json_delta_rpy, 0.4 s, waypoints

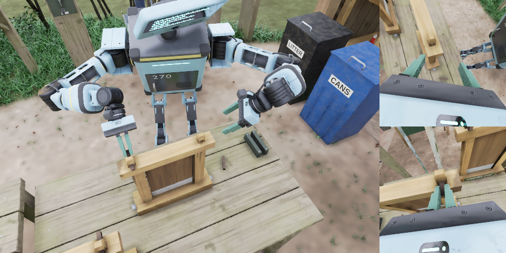R 590 -180 371, 79 23 -57, 28 -96 0, 11. L 531 179 425, -15 -66 -73, -97 22 0, 82. Base. Camera 1062 -1 1071, -63 6 -78, 10 99 -1

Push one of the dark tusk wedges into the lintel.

{"right": {"position": {"x": -0.1, "y": -0.1, "z": 0.0}, "grip": 0.23}, "left": {"position": {"x": 0.1, "y": 0.1, "z": -0.1}}}
